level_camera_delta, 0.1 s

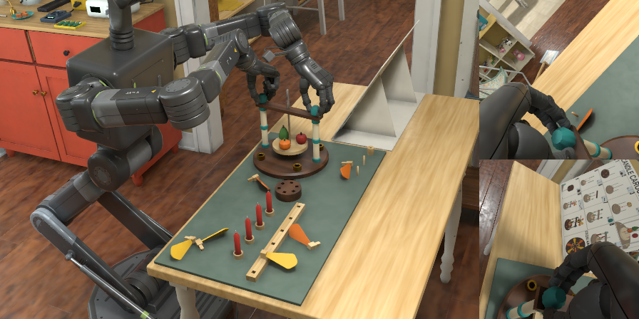R 4 759 1598, 0 100 0, 77 0 64, 20, tips 15 29 124, 24 64 125, 7 64 125, -10 40 63, -21 39 57. L 147 759 1496, 0 100 0, -76 0 65, 20, tips 15 -28 124, 24 -64 125, 6 -64 125, -9 -40 63, -21 -39 57. Base. Camera 955, -4 52 86, 100 8 0

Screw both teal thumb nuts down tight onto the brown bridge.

R500499501500544500485t501512497i499494499m499495498r500500497l501501498 L500499501500544500485t501490498i499507498m500505499r500500497l501499498 B500500500
